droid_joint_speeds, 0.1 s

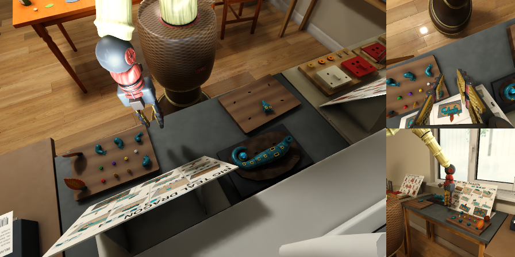R joints 46 11 41 92 11 38 -27, 417 -353 121, 7 9 -99, 46 88 12, 36. Torso joints 195. Camera 806 -441 694, -43 27 -86, 56 83 -2

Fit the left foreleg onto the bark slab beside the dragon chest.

[0.38, 0.29, 0.02, -0.24, 0.06, 0.06, -0.74, 0.73, 0.000]
